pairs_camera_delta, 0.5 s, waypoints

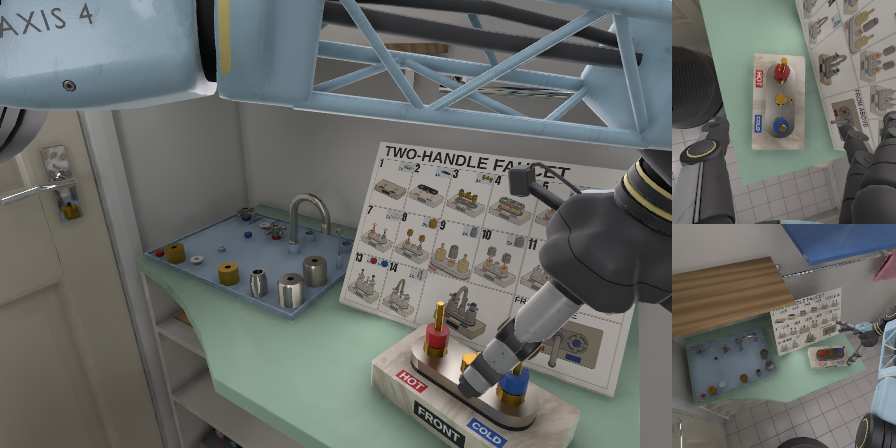R 199 111 426, -20 69 69, 76 -34 56, 152, tips 0 -89 178, 30 124 157, 0 90 178, -30 124 158. Camera 1250, -1 -92 -40

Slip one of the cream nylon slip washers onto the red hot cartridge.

position x=-9 y=-10 z=+3 rotation rx=-0.6 ry=-0.1 rz=+0.2 grip=-12 thumb thumb_x=+0 thumb_y=+7 thumb_z=-2 index index_x=+0 index_y=+0 index_z=+0 middle middle_x=+0 middle_y=-10 middle_z=+0 ring ring_x=+0 ring_y=-1 ring_z=+0
